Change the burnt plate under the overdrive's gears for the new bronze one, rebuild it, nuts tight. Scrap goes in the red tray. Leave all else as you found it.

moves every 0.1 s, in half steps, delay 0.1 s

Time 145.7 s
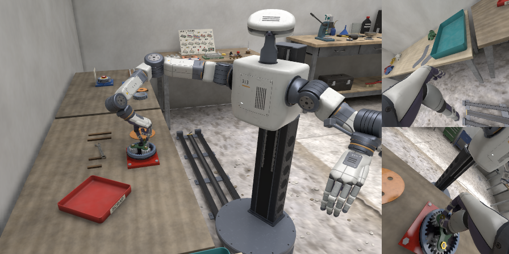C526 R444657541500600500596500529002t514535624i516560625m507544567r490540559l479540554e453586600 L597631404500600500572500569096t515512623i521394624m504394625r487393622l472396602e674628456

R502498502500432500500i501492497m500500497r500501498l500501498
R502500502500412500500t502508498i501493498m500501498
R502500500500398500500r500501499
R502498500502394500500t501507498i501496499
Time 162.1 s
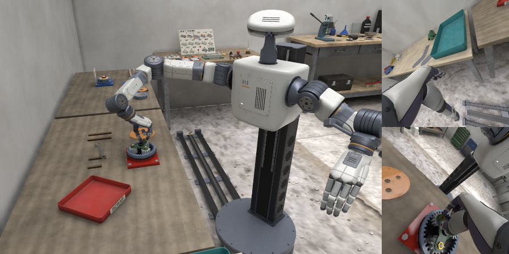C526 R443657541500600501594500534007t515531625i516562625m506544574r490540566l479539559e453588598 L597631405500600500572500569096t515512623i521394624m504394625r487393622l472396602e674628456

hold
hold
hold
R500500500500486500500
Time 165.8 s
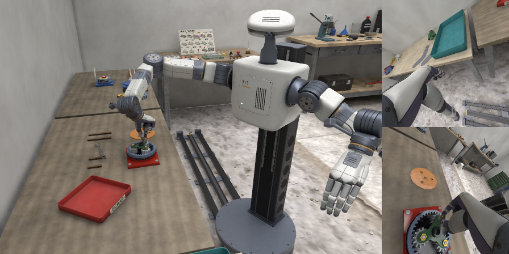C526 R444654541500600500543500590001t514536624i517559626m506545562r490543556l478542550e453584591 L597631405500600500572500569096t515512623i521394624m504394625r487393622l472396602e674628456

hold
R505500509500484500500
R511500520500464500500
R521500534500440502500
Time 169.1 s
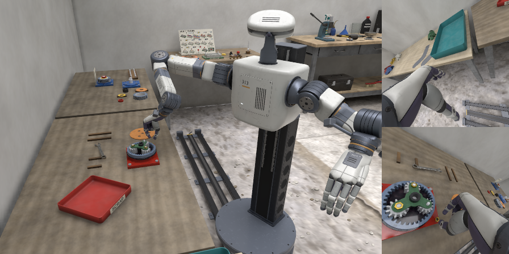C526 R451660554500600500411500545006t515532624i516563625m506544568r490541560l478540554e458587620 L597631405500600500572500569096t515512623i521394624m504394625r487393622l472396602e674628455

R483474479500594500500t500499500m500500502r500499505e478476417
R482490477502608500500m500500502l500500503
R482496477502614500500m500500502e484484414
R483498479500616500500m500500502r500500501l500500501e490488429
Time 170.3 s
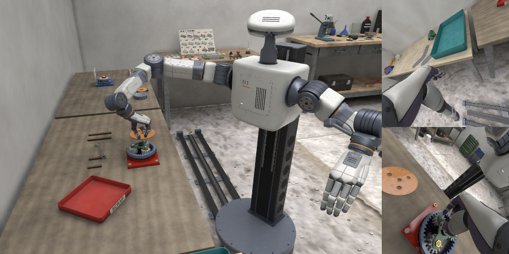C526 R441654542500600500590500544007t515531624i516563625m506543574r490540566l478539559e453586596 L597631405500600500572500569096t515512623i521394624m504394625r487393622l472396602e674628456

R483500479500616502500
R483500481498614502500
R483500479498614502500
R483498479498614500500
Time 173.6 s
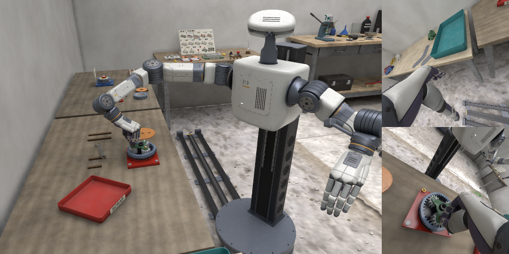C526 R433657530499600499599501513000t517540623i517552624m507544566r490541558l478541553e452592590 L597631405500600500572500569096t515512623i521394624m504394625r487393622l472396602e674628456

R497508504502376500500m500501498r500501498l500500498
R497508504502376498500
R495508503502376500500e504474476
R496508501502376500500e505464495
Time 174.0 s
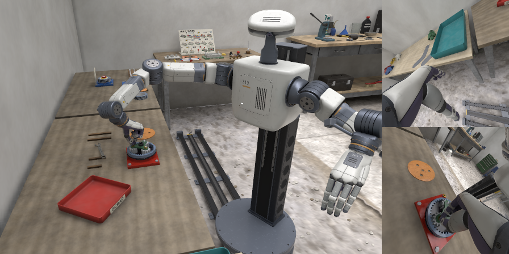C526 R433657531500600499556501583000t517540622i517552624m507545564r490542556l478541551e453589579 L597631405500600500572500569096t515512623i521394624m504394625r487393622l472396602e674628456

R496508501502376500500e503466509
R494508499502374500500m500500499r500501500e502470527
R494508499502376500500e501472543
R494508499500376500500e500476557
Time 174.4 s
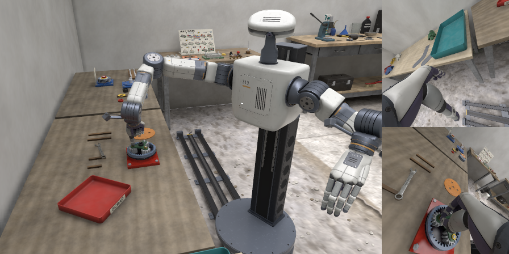C526 R433657531499600500476500597000t516541622i517553624m507545563r490542556l478541551e453582580 L597631405500600500572500569096t515512623i521394624m504394625r487393622l472396602e674628456

R496508497500376498500
R498510498500374498500e503498592
R498510498500374500500e506518607
R501510496500374500500e512536620
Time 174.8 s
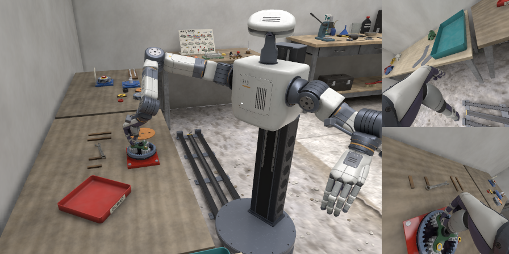C526 R432657531500600500412500547000t516541622i517552624m507545563r490543556l478541551e454578594 L597631405500600500572500569096t515512623i521394624m504394625r487393622l472396602e674628456

R501510496500376500500e520542621
R500510498500374498500
R502510498500384498500
R502510498500394500500
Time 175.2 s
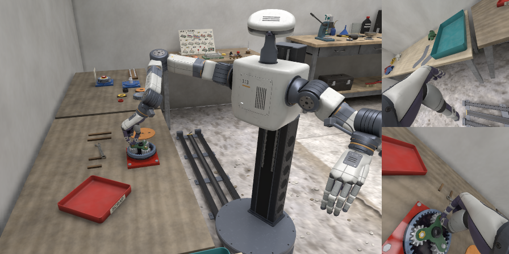C526 R432657531500600500406500466000t516540623i517552624m507545563r490543556l478541551e457585617 L597631405500600500572500569096t515512623i521394624m504394625r487393622l472396602e674628456

R504510499500402500500
R504508501498418500500
R502508502498434498500
R502508502498462500500
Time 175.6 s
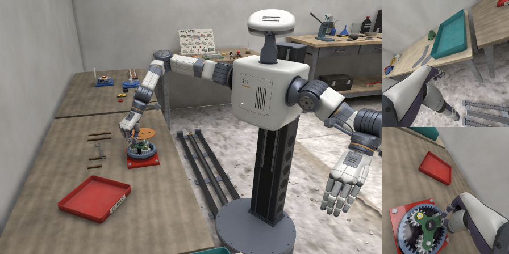C526 R432657531499600500443500418000t516540623i517552624m507545563r490543556l478541551e462588629 L597631405500600500572500569096t515512623i521394624m504394625r487393622l472396602e674628456

R502508502500484500500
hold
hold
R502506502
R502502502500504498500t499500500i500500499m500500502r500499502l501499501
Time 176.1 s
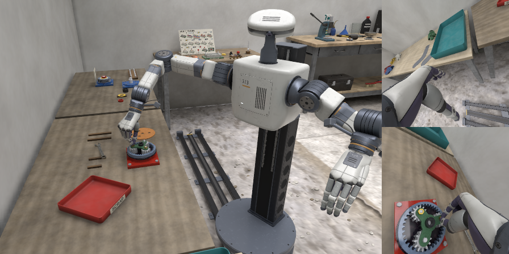C526 R432657531499600500453499412000t516540623i517552624m507545563r490543556l478541551e463588630 L597631405500600500572500569096t515512623i521394624m504394625r487393622l472396602e674628456

R502498502500524498500t499495501i499506501m500499504r500498507l501498505
R502496502502548498500t499491502i498510502m500499509r500498506l501497506
R502494500502572500500t499491502i498510502m500499506l500499507e489516482
R500494498500590500500t500495501i499506501r500500502l500500504
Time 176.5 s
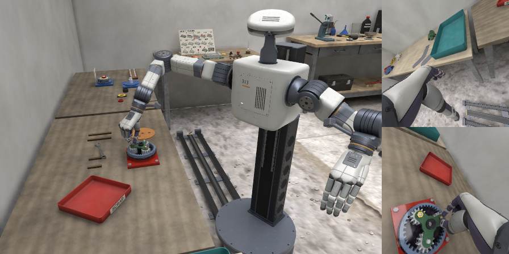C526 R432656531500600501435500424002t515534624i516559625m507543569r490541562l479539556e463588630 L597631405500600500572500569096t515512623i521394624m504394625r487393622l472396602e674628456

R500496498500606500500i500502500m499500502r500500502l500501503
R498496498500616502500r500500502
R500498498500622502500m500500502r500500502
R500500498500624500500m500500502r500500502
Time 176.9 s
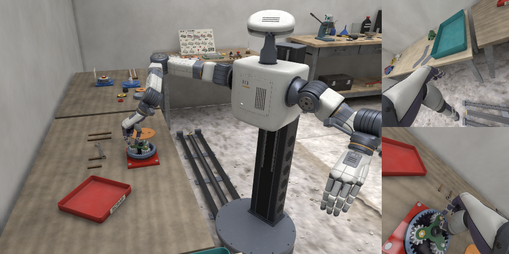C526 R432656531500600500401500486007t515531625i516563626m506543572r490541564l478539560e458589619 L597631405500600500572500569096t515512623i521394624m504394625r487393622l472396602e674628455

R500500498502624500500e475488384
R500500500502624500500
R502500500502622498500e494472393
R502502500500622498500e501464399
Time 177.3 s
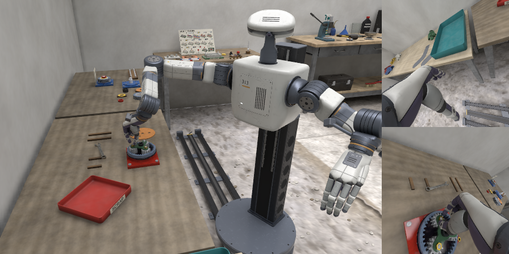C526 R432656531499600499423500564007t515531625i515563626m506543574r490541566l479539560e453588598 L597631404500600500572500569096t515512623i521394624m504394625r487393622l472396602e674628456

R500496498502624500500e507460412
R500496498500624500500
R498496498500624500500
R498500502500624498500
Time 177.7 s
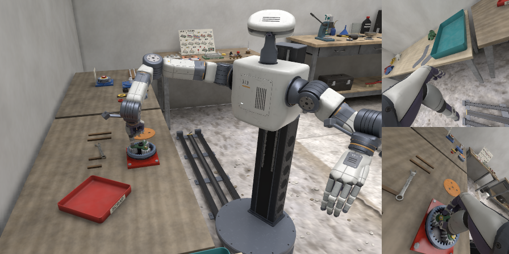C526 R433655531499600500498500600007t515531625i515563626m506543574r490541566l479539560e453583581 L597631404500600500572500569096t515512623i521394624m504394625r487393622l472396602e674628456

R500502502500620498500
R500500500500620500500
R500500500500622502500
R498500500500622502500
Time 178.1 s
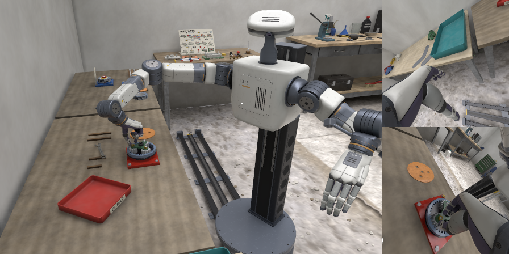C526 R432655530500600500573500569007t515531625i515563626m506543574r490541566l479540560e453589578 L597631404500600500572500569096t515512623i521394624m504394625r487393622l472396602e674628456

R500500502498622500500
R498498502498622500500e499504587
R500498502498624500500
R500500502500622502500
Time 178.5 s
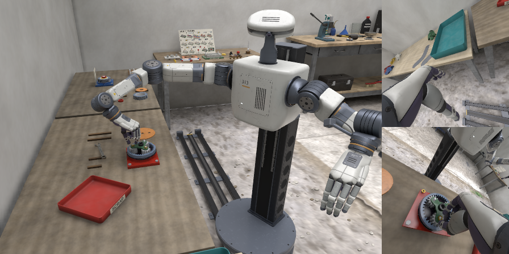C526 R432655530500600500600500491007t515531625i515563626m506543574r490541566l479539560e452592590 L597631405500600500572500569096t515512623i521394624m504394625r487393622l472396602e674628456

R502500502500622502500
R500500502498624502500
R502500502498618502500e532488607
R502502502498608502500
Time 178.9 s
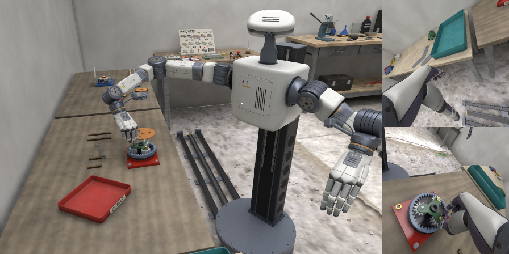C526 R432655531500600501560501420007t515531625i515563626m506543574r490541566l479539560e455592612 L597631405500600500572500569096t515512623i521394624m504394625r487393622l472396602e674628456

R502504498498598502500
R502506498498584502500
R502504498498562502500
R502502500498534500500
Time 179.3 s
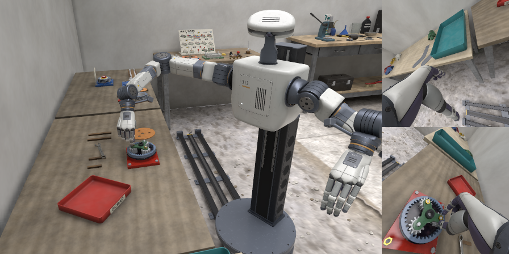C526 R432656531500600501501501400007t515531625i515563626m506543574r490541566l479539560e461590626 L597631405500600500572500569096t515512623i521394624m504394625r487393622l472396602e674628455

R502500500498512500500
R500502500
hold
hold
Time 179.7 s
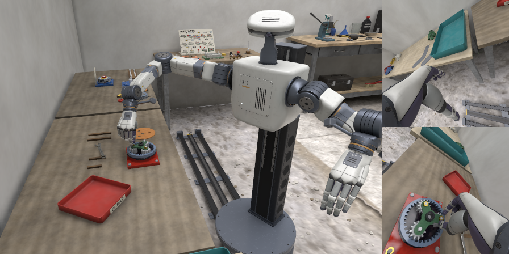C526 R432656531500600500491500400007t515531625i515563626m506543574r490541566l479540560e462590629 L597631405500600500572500569096t515512623i521394624m504394625r487393622l472396602e674628455

hold
Rt500506500i500494500
R500500500502500500500
R500502500i501494500
R500504500t500504499i501495499l500500499
R500508500t500500499i500498500l500499500
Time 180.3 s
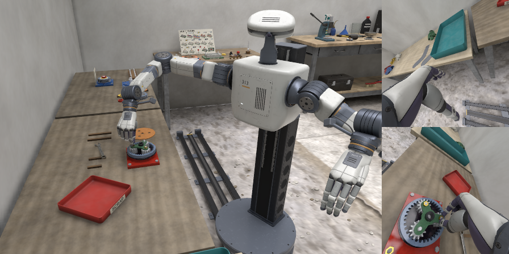C526 R432656531500600500491500400000t515536625i516557626m506543574r490541566l479540560e462590629 L597631405500600500572500569096t515512623i521394624m504394625r487393622l472396602e674628455

R500510500500498500500t500501500
R500510500500478500500
R500510500500452498500
R500510500502424498500i500499499
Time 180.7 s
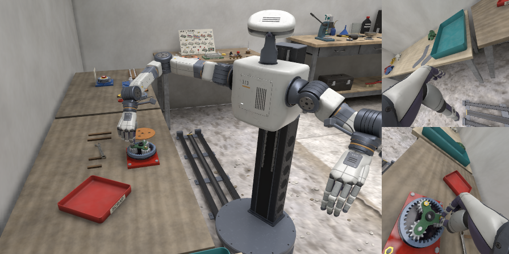C526 R432657531499600500496500400000t515537624i516556626m506543574r490540566l478539560e462590628 L597631405500600500572500569096t515512623i521394624m504394625r487393622l472396602e674628455

R500510500502404498500
R500510500500390498500
R500508500500380498500
R502508498500376498500
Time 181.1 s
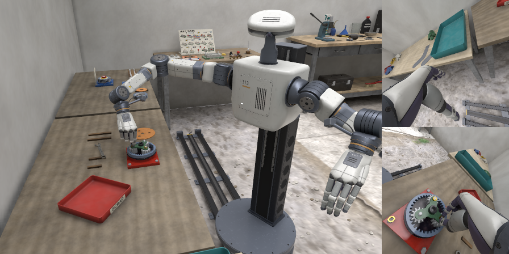C526 R432657531499600501552501415000t516538624i516557626m506544574r490540566l478539560e457592617 L597631405500600500572500569096t515512623i521394624m504394625r487393622l472396602e674628456

R502506498500376498500t498501500i500497499
R502506500500376498500
R502506500502374498500t498503499e496498394
R502506500502374500500i500497499
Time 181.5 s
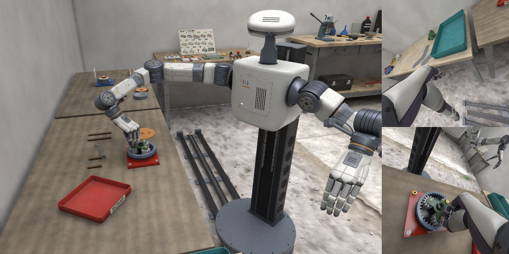C526 R432657531499600500598501482000t515536625i516557626m506544574r490540566l478539560e452594596 L597631405500600500572500569096t515512623i521394624m504394625r487393622l472396602e674628455

R500506500502374500500t499504499
R500506500502374498500t499504499i501496499e507476436
R500506500502376498500e508456451
R500506502502376500500t499505499
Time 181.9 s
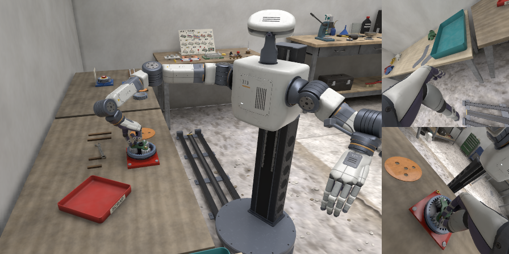C526 R433657531499600499579501561000t515536625i516557625m506544574r490540566l478539560e453591580 L597631405500600500572500569096t515512623i521394624m504394625r487393622l472396602e674628456

R500506502502376500500
R500506502502374500500i500495499e502468511
R498506502502374498500
R498506502502376498500
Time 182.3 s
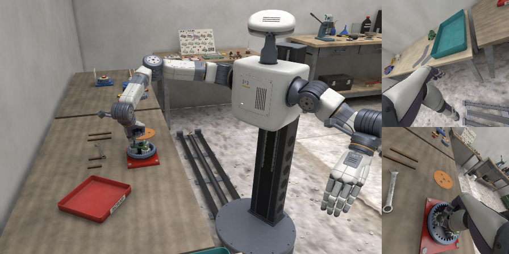C526 R433657531499600499507501600000t515537625i516557626m506544574r490540566l478539560e454583579 L597631404500600500572500569096t515512623i521394624m504394625r487393622l472396602e674628456

R498506502502376500500t499505499i501494499
R498508502500376500500
R498508502502376500500t500505498
R500508500502376498500i501495498e506510607
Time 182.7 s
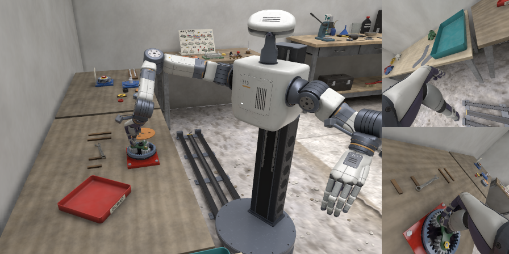C526 R432657531500600500430500572000t514537625i516556626m506544574r490540566l478539560e454578589 L597631404500600500572500569096t515512623i521394624m504394625r487393622l472396602e674628456

R500508500500376498500e512538622
R500510500500374498500e520544629
R500510502500374500500i500499500
R502508500500382500500t500501500i499500500
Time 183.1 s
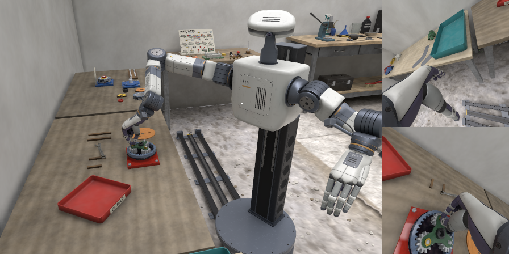C526 R432657531501600500400501496000t515540623i517552625m506544574r490540566l478539560e456583611 L597631405500600500572500569096t515512623i521394624m504394625r487393622l472396602e674628456

R502508502500394500500i500501500
R502510502500404500500t500498501
R500510502498416500500i499502500
R500510502498434500500t500497501
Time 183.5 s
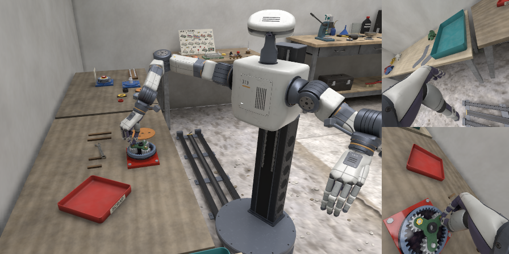C526 R432657531500600501429501430000t515541624i516553625m506544574r490540566l478539560e462587627 L597631405500600500572500569096t515512623i521394624m504394625r487393622l472396602e674628456

R500508502500462500500t500496501
Ri500501501
R500510502500498498500t499495501i499501501
hold
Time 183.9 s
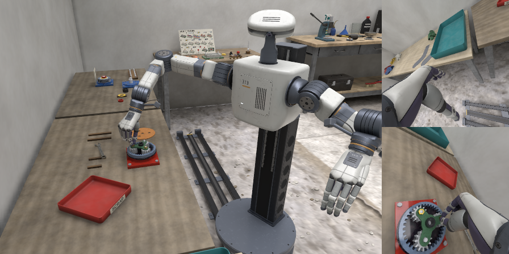C526 R432656531499600500452500412000t516540624i516555625m506544574r490540566l478539560e463588630 L597631405500600500572500569096t515512623i521394624m504394625r487393622l472396602e674628456

Rt499495501i500501500
Rt499494502i500502500
R499506504t499486502i499509500
R499502504t499484501i499510499
R499500504500514500500t499484501i499505500
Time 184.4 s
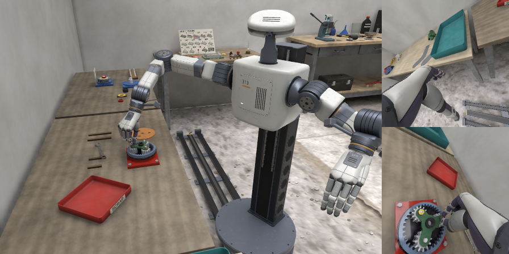C526 R432656530500600500452500412000t515538624i516558626m506544574r490540566l478539560e463588630 L597631404500600500572500569096t515512623i521394624m504394625r487393622l472396602e674628456

R500494500500536500500t500498500
R502494500500564500500t500505499i500499500e492510486
R502494498500586500500i500499500e483518469
R500496498500600500500
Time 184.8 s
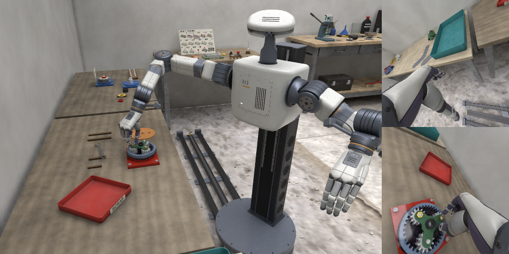C526 R432656531500600500434501425012t515527625i515564626m506543574r490540566l478539560e462589629 L597631405500600500572500569096t515512623i521394624m504394625r487393622l472396602e674628456

R498496498500612502500
R498498498500618502500
R500498498502622500500e465486382
R502500498502626500500e472480380
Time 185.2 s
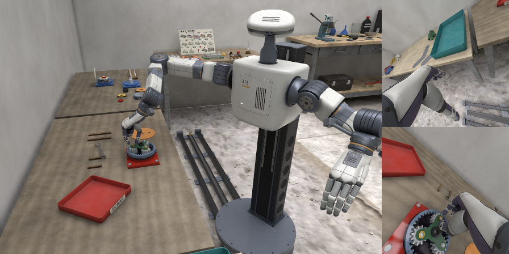C526 R432655531500600499401500488008t515530624i515563626m506543574r490540566l478539560e457590616 L597631405500600500572500569096t515512623i521394624m504394625r487393622l472396602e674628456

R502500498502624500500
R502500500502624500500e490492395
R502500500502624498500e499470400
R500500500502624498500e506458408
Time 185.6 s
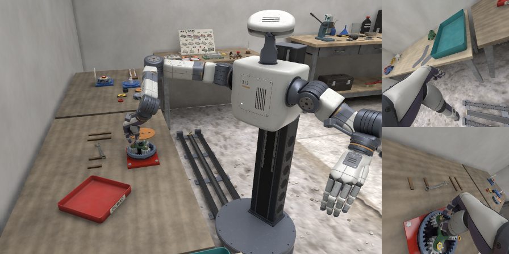C526 R432655531499600499425500566008t515530624i515563626m506543574r490540566l478539560e453588595 L597631404500600500572500569096t515512623i521394624m504394625r487393622l472396602e674628455

R498496498500624500500e507470422
R500496498500622500500
R500500500500624500500e504504462
R498500500500622500500
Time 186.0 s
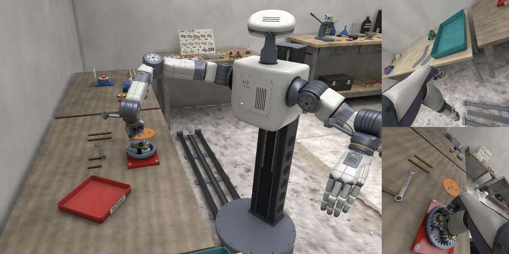C526 R432655531499600500499500600008t515530624i515563626m506543574r490540566l478539560e453583579 L597631404500600500572500569096t515512623i521394624m504394625r487393622l472396602e674628456

R498498500500622500500
R500500500500622500500
R500500502498622500500e493514539
R500500502498620500500
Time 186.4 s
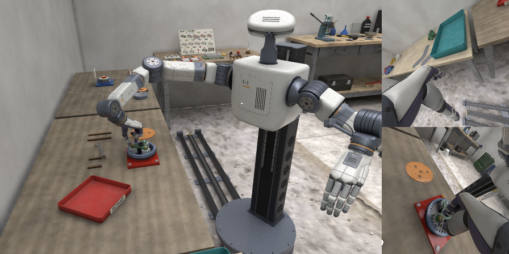C526 R432655531500600501575500567008t515530624i515563626m506543574r490541566l478539560e453587578 L597631404500600500572500569096t515512623i521394624m504394625r487393622l472396602e674628456

R500498502498622500500
R500500502500622500500
R500500502500622502500
R500500500500624502500
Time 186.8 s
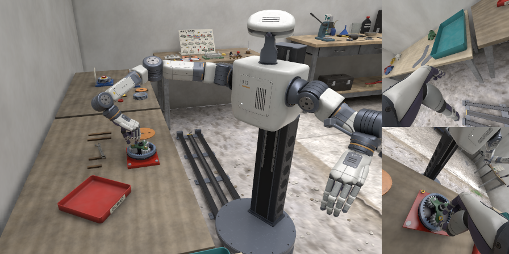C526 R432655531500600501599500490008t515530624i515563626m506543574r490541566l478539560e452588592 L597631404500600500572500569096t515512623i521394624m504394625r487393622l472396602e674628456

R502498500498624502500
R502498502498622502500
R502500502498612502500
R502502500498606502500
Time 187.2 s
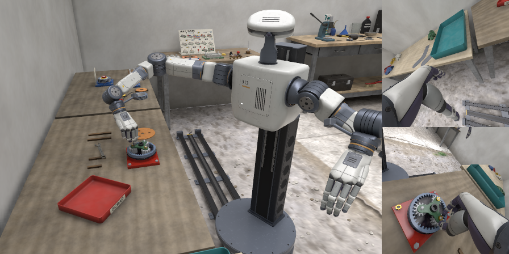C526 R432655531500600502559501419008t515530624i515563626m506543574r490541566l478539560e456588614 L597631405500600500572500569096t515512623i521394624m504394625r487393622l472396602e674628456

R502504498498590502500
R502504498498572502500
R502502498498546502500
hold
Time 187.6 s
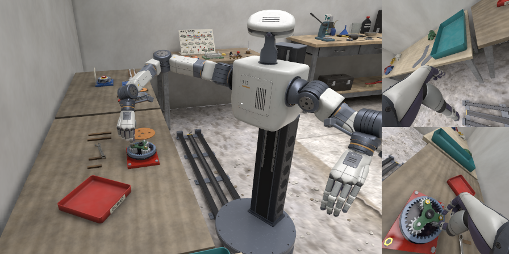C526 R432656531500600501500501400008t515530624i515563626m506543574r490541566l478539560e461587627 L597631405500600500572500569096t515512623i521394624m504394625r487393622l472396602e674628456

hold
hold
Rt500502501i500496500
R500502500t500503500i500494500
R500504500500500498500t501504500i501494500
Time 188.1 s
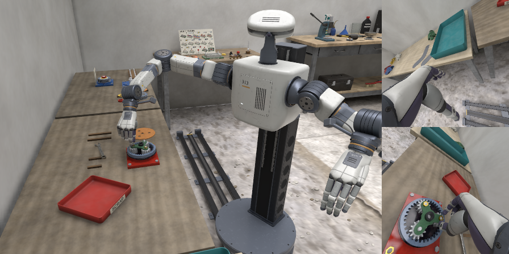C526 R432656531499600500491500400008t515530624i515562626m506543574r490541566l478539560e462587628 L597631405500600500572500569096t515512623i521394624m504394625r487393622l472396602e674628456

R500506500t500505500
R498506500t500504500i500498500
R500508500500496500500t500501500i500498500
R500508500500476500500t501503498i501494498m500500499r500500499l501501499
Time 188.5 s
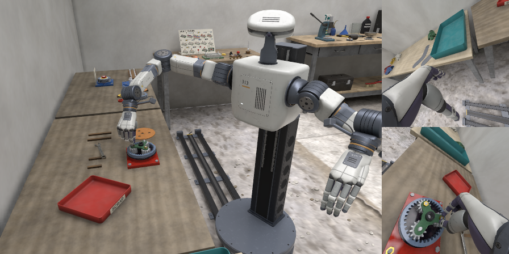C526 R432656531500600500491500400000t515535625i516557626m506543574r490541566l478539560e462587628 L597631405500600500572500569096t515512623i521394624m504394625r487393622l472396602e674628456

R500508500500452500500t501506498i502492497m500500497r500500497l501501497
R500508500502424500500e479518458
R500508500502404500500t500505499i501494498m500500497r500500497l500500497
R502510500500390498500t500504499i501494498m500500497r500500497l500500498
